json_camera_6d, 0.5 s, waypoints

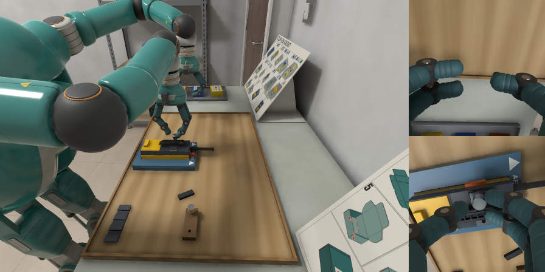R -91 -16 652, 2 84 54, 99 8 -15, 17, tips 0 -18 145, 12 16 146, -12 16 146. L -58 -151 825, 2 84 54, -100 -1 4, 25, tips 0 21 129, 12 -20 131, -12 -20 130. Base. Camera 430, -2 -84 -54
{"right": {"position": [-0.091, -0.016, 0.652], "rotation": [0.167, -0.531, 0.831, 0.986, 0.075, -0.150], "gripper": 0.017, "thumb": [0.000, -0.018, 0.145], "index": [0.012, 0.016, 0.146], "middle": [-0.012, 0.016, 0.146]}, "left": {"position": [-0.058, -0.151, 0.825], "rotation": [-0.034, 0.538, -0.842, -0.999, -0.005, 0.037], "gripper": 0.025, "thumb": [0.000, 0.021, 0.129], "index": [0.012, -0.020, 0.131], "middle": [-0.012, -0.020, 0.130]}, "base": [0.000, 0.000, 0.000]}

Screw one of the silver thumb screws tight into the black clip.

{"right": {"position": [-0.090, -0.015, 0.650], "rotation": [-0.799, -0.311, 0.514, 0.601, -0.438, 0.669], "gripper": 0.017, "thumb": [0.000, -0.018, 0.145], "index": [0.012, 0.016, 0.146], "middle": [-0.012, 0.016, 0.147]}, "left": {"position": [-0.058, -0.151, 0.825], "rotation": [-0.034, 0.538, -0.842, -0.999, -0.006, 0.037], "gripper": 0.025, "thumb": [0.000, 0.021, 0.129], "index": [0.012, -0.021, 0.130], "middle": [-0.012, -0.021, 0.130]}, "base": [0.000, 0.000, 0.000]}
